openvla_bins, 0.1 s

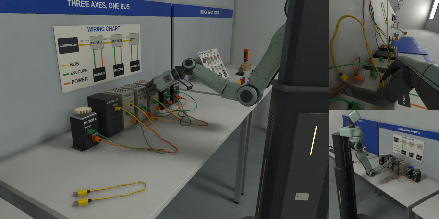R -85 -77 1384, -71 43 56, -50 25 -83, 15, tips 21 33 148, 22 80 150, 8 53 82, -14 49 74. Base. Camera 521, 0 -95 -32

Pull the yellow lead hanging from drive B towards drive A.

132 126 125 128 129 128 35 128 128 128 128 128 128 128 128 130 128 128 129 128 128 128
